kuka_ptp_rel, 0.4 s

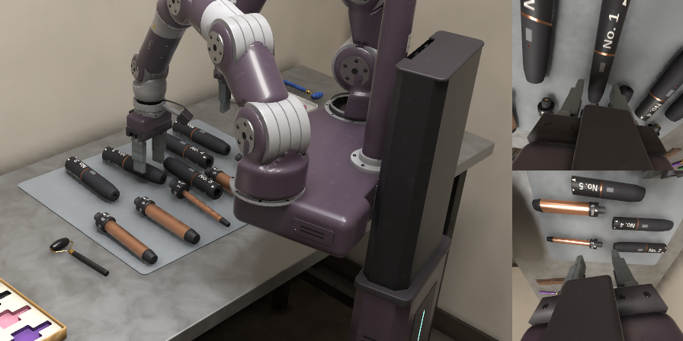R joints -7 5 26 124 -6 26 -78, 329 -169 1011, -1 -5 -100, 100 1 -1, 50. L joints -28 46 21 79 0 34 22, 461 -26 898, -1 0 -100, -11 -99 0, 50. Torso joints 764. Base. Camera -497 1322 1814, 40 -78 -49, -87 -49 7

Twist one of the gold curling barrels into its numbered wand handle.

L: PTP_REL {A1 0.05, A2 3.17, A3 0.68, A4 -1.84, A5 0.00, A6 -2.02, A7 -0.06}
